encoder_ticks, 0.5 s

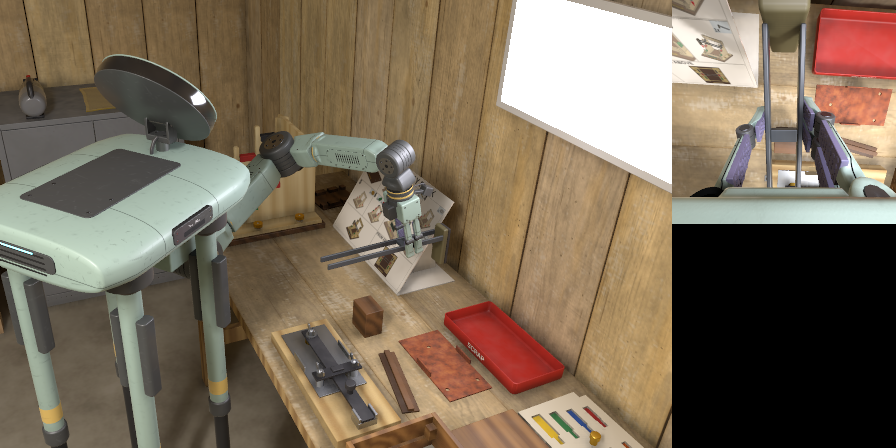R joints 7 115 74 96 76 97 -70, 507 -446 221, 19 -14 -97, -60 -80 0, 41. Torso joints 609. Base. Camera -869 -853 1051, 80 35 -48, 42 -91 4
2122,3357,2889,3136,2914,3156,1254,41,609,0,0,2048

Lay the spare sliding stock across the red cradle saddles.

1960,3414,2741,3226,2807,3240,1134,30,610,0,0,2048
